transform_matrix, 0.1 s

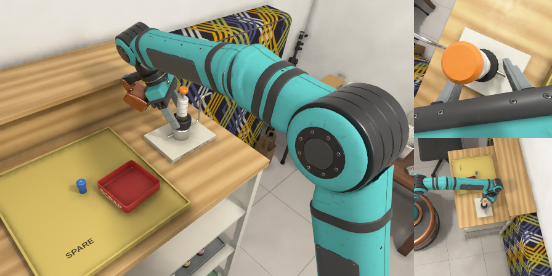R 700 -317 884, -45 -18 -87, -37 93 0, 68. Camera 311 295 1438, 33 -68 -65, -86 -50 10
matrix: -0.813 -0.367 -0.452 0.700 -0.319 0.930 -0.181 -0.317 0.487 -0.003 -0.874 0.884; gripper: 0.068

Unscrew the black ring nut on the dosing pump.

matrix: -0.814 -0.367 -0.450 0.696 -0.320 0.930 -0.180 -0.318 0.484 -0.003 -0.875 0.875
